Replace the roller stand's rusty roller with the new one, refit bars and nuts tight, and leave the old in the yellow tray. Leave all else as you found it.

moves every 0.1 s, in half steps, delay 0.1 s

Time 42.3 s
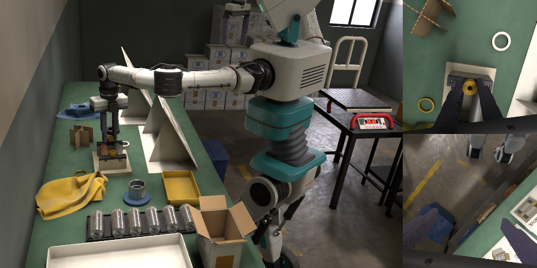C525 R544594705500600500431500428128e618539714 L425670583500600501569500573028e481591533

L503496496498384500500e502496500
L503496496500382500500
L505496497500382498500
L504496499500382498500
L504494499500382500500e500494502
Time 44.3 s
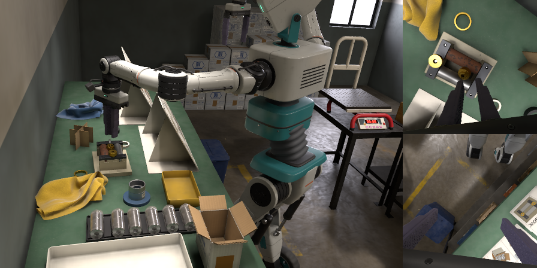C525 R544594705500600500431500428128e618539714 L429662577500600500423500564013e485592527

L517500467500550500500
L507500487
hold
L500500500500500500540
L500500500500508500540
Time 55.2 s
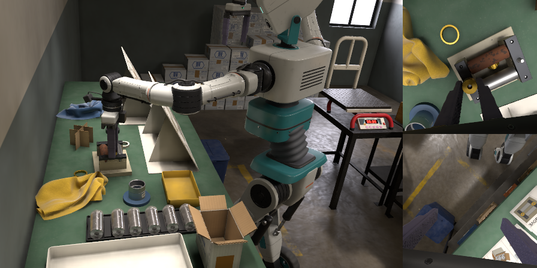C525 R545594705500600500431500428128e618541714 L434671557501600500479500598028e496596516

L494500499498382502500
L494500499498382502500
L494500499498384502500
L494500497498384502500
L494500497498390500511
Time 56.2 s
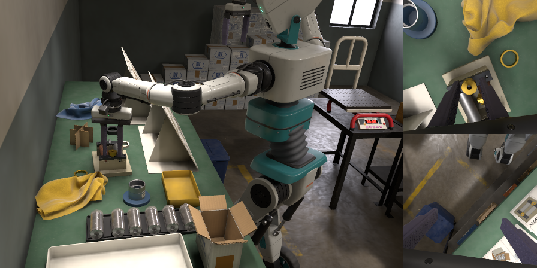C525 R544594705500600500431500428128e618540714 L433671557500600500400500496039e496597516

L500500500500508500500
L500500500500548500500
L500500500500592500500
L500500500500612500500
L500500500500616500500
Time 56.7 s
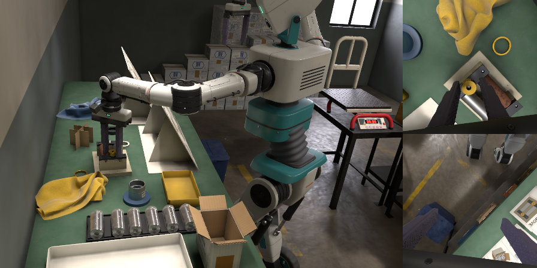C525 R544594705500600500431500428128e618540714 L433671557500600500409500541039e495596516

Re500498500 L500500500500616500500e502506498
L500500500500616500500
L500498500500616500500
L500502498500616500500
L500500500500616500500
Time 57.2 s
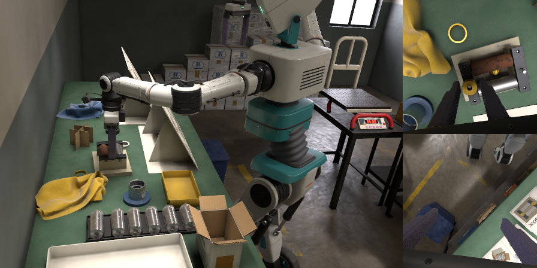C525 R544594705500600500431500428128e618540714 L433671557500600500505500600039e495597516

L500500500500616500500
L500500500500616500500
L500500500500616500500
L500500500500616500500
L500500500500616498500
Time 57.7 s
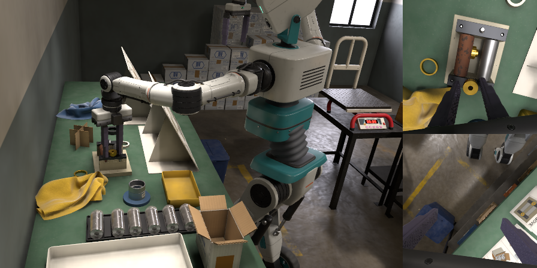C525 R544594705500600500431500428128e618540714 L433671557500600500591501542039e496596516

Re502500500 L500500500500616498500e500506500
L500500500500616500500
L500498500500616500500
L500500498500616500500
L500500500500616500500
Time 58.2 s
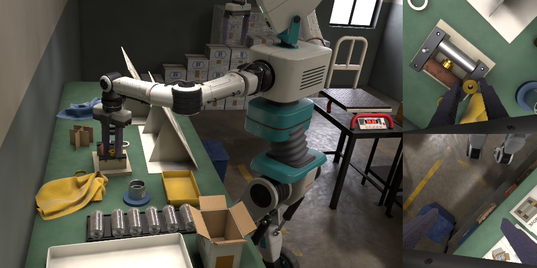C525 R544594705500600500431500428128e618540714 L433671557500600500579500438039e496597516

L500500500500608500461
L500500500500568500500
hold
hold
hold
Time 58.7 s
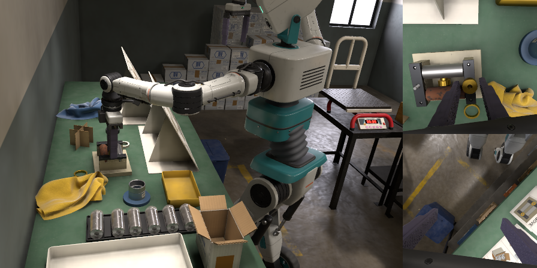C525 R544594705500600500431500428128e618540714 L433671557500600500538500408028e496597516

L500500502
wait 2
L500500502500452500500
L500500500500404500500
L500500502500386500500
L500500502500384500500e498506502
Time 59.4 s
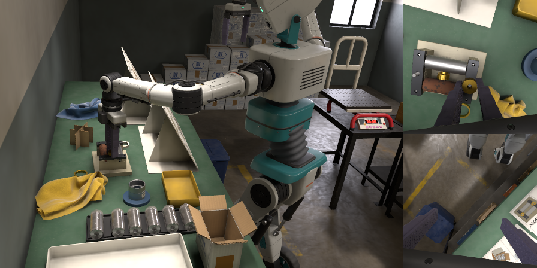C525 R544594705500600500431500428128e618540714 L433671557500600500575500434028e496596516

L500500502500384500500
L498500502500384500500
L497500504500384500500
L497500504500384500500
L495500503500384500500
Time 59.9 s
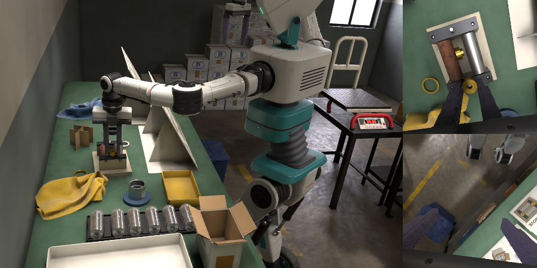C525 R545594705500600500431500428128e618541714 L434671557500600500593500536028e496597516

L495500503500384500500
L495500503500384502500
L493500503500384502500
L494500501500384502500
L494500501499384504500
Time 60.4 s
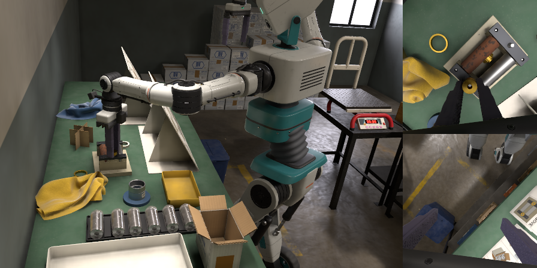C525 R545594705500600500431500428128e618541714 L434671557501600500522500598028e495596516

Re500498500 L494500501500382502500e502506498
L494500499500382502500
L494500499498384502500
L494500499498384502500
L494500499498384502500
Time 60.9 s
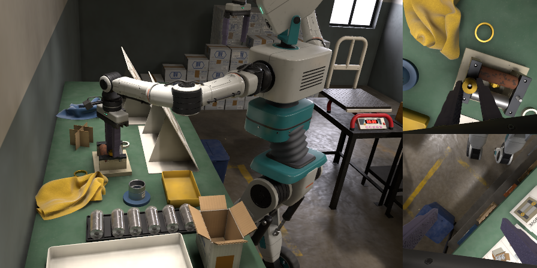C525 R545594705500600500431500428128e618540714 L434671558501600501423500564028e496597516

L494500497498392502512
L496500497498432502500
L496500497498474500500
hold
hold
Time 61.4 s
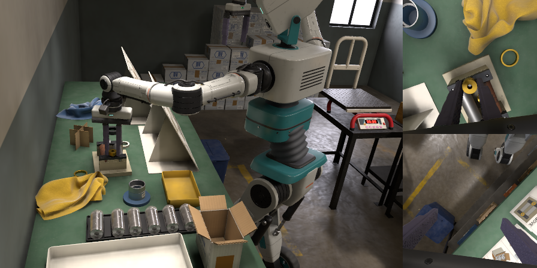C525 R545594705500600500431500428128e618540714 L434671558501600501400501495028e496597516

hold
L500500498500510500500
L500500500500550500500
L500500500500592500500
L500500500500612500500
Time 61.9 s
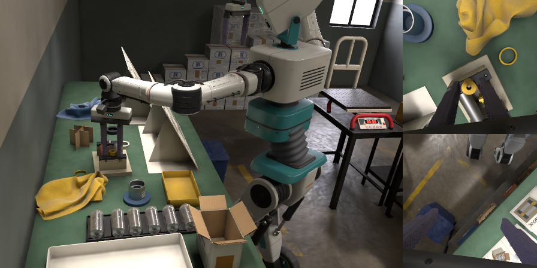C525 R544594705500600500431500428128e618540714 L433671557500600500401500511040e495597516

L500500500500616500500
Re500498500 L500500500500616500500e502506498
L500500500500616500500
L500500500502616500500
L500502498500616500500
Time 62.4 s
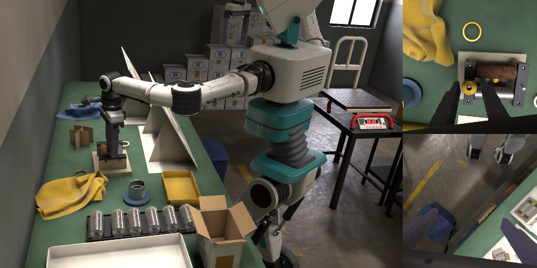C525 R544594705500600500431500428128e618540714 L433671557500600500462500593040e495597516

L500500500500616500500
L500500502500616500500
L500500500500616500500
L500500500500616500500
L500500500500616500500
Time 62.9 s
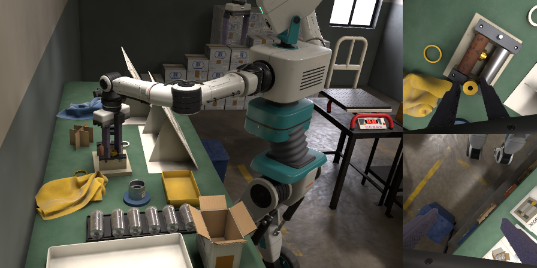C525 R544594705500600500431500428128e618540714 L433671557500600500573500569040e496597516

L500500500500616500500
L500500500500616498500
Re500498500 L500500500500616498500e500506500
L500500500500616500500
L500500500500616500500
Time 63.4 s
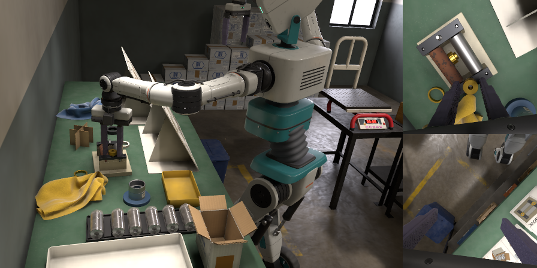C525 R544594705500600500431500428128e618540714 L433671557500600500594500467040e496597516

L500502498500616500500
L498498502500608500460
L500500500500566500500
L500500500500524500500
hold
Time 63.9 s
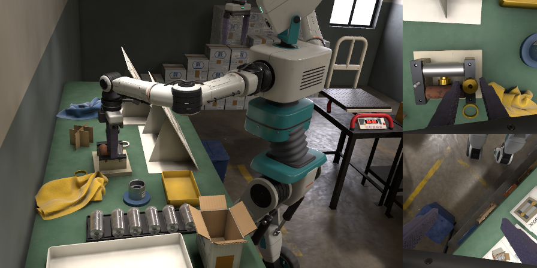C525 R544594705500600500431500428128e618540714 L433671557500600500538500408029e496597516

hold
hold
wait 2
L500500502500452500500
L500500502500402500500
L500500502500384500500
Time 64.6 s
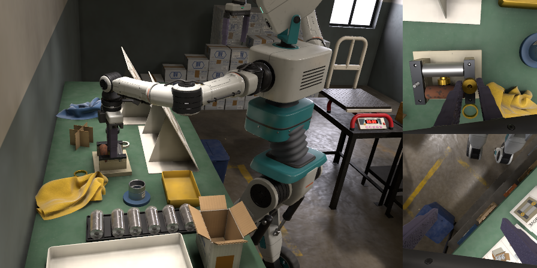C525 R544594705500600500431500428128e618540714 L433671557500600500559500419028e496597516

L500500502500384500500
Re500500502 L500500502500384500500e500506500
L497500504500384500500
L497500504500382500500
L497500504500382500500
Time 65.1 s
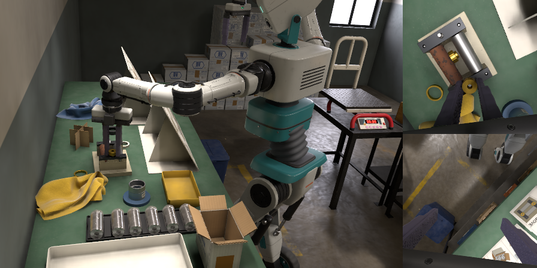C525 R545594705500600500431500428128e618540714 L434671557500600500600500504028e496597516

L495500503500384500500
L495500503500384502500
L495500503500382502500
L493500503502382502500
L494500501500384502500
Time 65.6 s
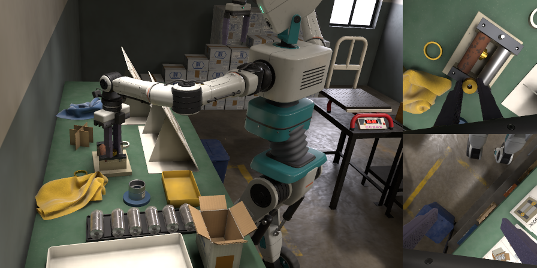C525 R545594705500600500431500428128e618540714 L434671557501600500532500595028e496596516

L494500501500384502500
L494500501499382504500e502504498
L494500499497382504500
L494500499498382502500
L494500499500382502500
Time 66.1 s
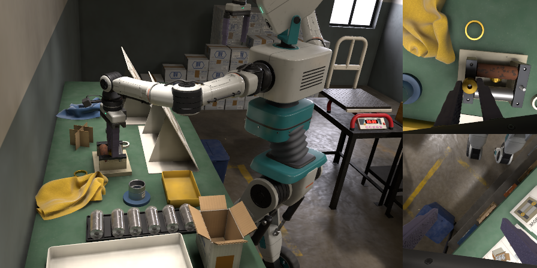C525 R545594705500600500431500428128e618541714 L434671557501600500439500580028e496597516

L494500497500384502500
L494500497498392500511
L496500497498430500500
hold
hold
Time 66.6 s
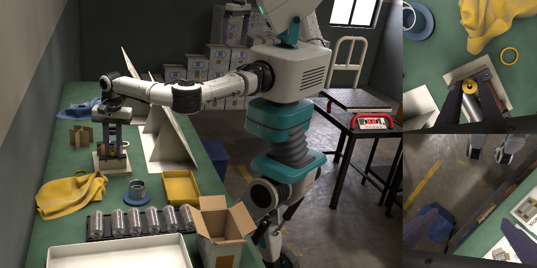C525 R545594705500600500431500428128e618540714 L434671558501600500400501498028e495596516

hold
hold
hold
hold
L500500500500508500500
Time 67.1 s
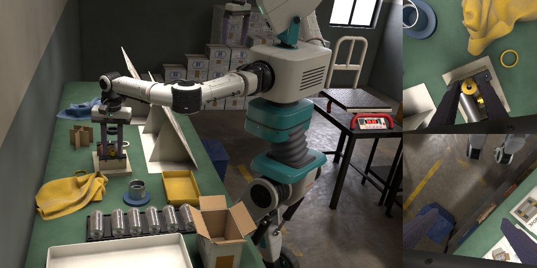C525 R544594705500600500431500428128e618540714 L433671557500600500400500496039e495596516

L500500500500548500500
Re500498500 L500500500500592500500e502506498
L500500500500612500500
L498498500500616500500
L500502498500616500500
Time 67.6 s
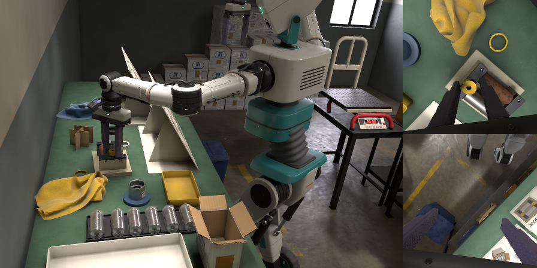C525 R544594705500600500431500428128e618540714 L433671557500600500420500560039e495597516

L500500500500616500500
L500500500500616500500
L500500500500616500500
L500500500502616500500
L500500500500616500500
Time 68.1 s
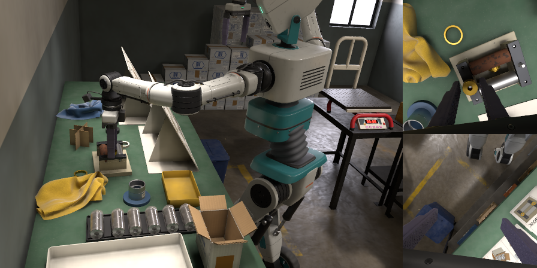C525 R544594705500600500431500428128e618540714 L433671557500600499505501600039e495597516

L500500500500616500500
Re500498500 L500500502500616500500e500506500
L500500500500614500500
L500498500500616500500
L502502498500616498500
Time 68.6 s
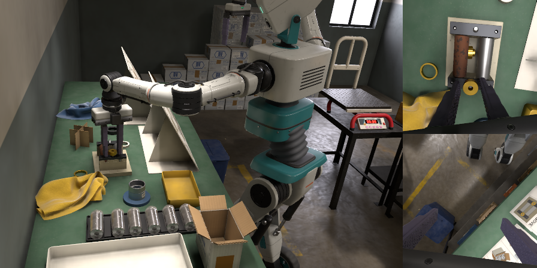C525 R544594705500600500431500428128e618540714 L433670557499600500591501542039e496597516

L500500500500616500500
L498500500500616500500
L500500500498616500500
L500500500500616500500
L500500500500608500461
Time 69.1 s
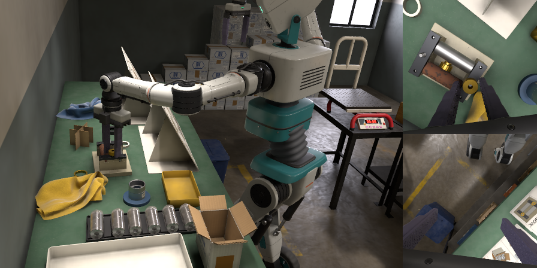C525 R544594705500600500431500428128e618540714 L433671557500600500579500439039e496597516

L500500500500568500500
hold
hold
hold
hold
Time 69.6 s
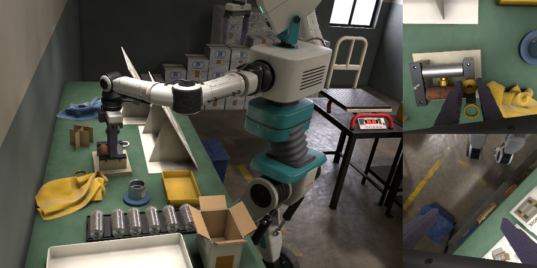C525 R544594705500600500431500428128e618540714 L433671557500600500538500408028e496596516

hold
hold
L500500502500452500500
L500500502500404500500
L500500502500386500500
L500500502500384500500
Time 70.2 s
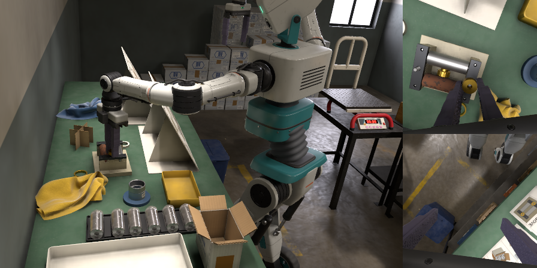C525 R544594705500600500431500428128e618540714 L433671557500600500575500434028e496596516

L500500502500382500500
L497500504500382500500
L497500504500382500500
L497500504500382500500
L495500503502382502500
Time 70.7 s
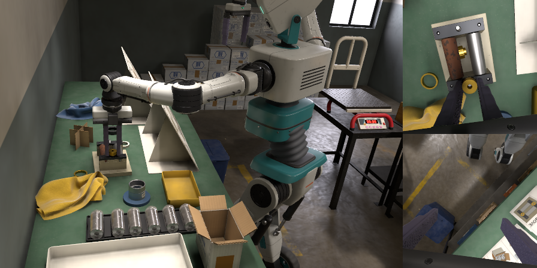C525 R545594705500600500431500428128e618540714 L434670557500600499593500536028e496596516

L495500503502384502500
L495500503500384502500
Re500500500 L493500503500382502500e500508500
L494500501500382502500
L494500501500382502500
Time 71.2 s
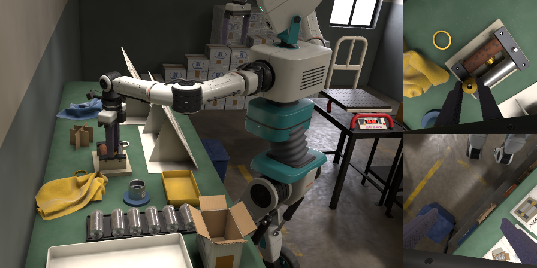C525 R545594705500600500431500428128e618540714 L434670557501600500512500599028e496596516

L494500501500382502500
L494500499498382502500
L494500499498382502500
L494500499498382502500
L494500497498382502500
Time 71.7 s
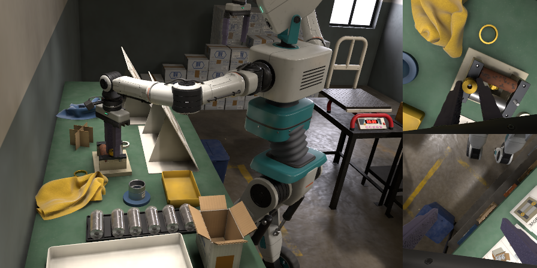C525 R545594705500600500431500428128e618540714 L434670558501600501412500547028e496596516

L494500497498390502511
L496500497498430500500
hold
hold
L498500498500508500500
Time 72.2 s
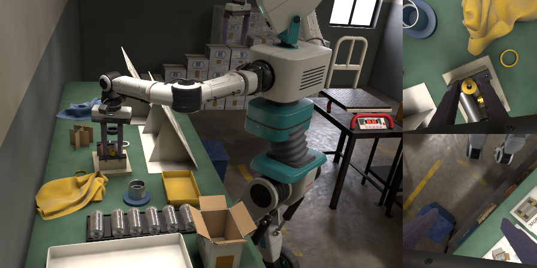C525 R544594705500600500431500428128e618540714 L433670557500600500400500496039e495596516

L500500498500548500500
L500500500500590500500
L500500500500612500500
L500500500500616500500
L500500500500616500500e500504498
